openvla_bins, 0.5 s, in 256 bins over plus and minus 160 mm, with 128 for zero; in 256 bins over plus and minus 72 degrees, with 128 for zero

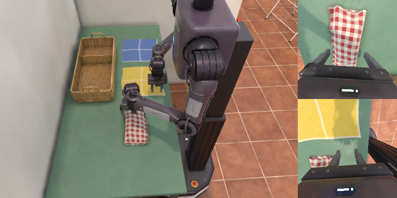R 49 -56 1435, 0 65 76, 100 -4 3, 44. L -85 89 1303, 0 64 77, -100 4 -3, 110. Base. Camera 1149, 0 -64 -76

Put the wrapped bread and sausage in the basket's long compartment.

128 128 128 128 128 128 103 133 164 171 128 128 128 255 128 128 128
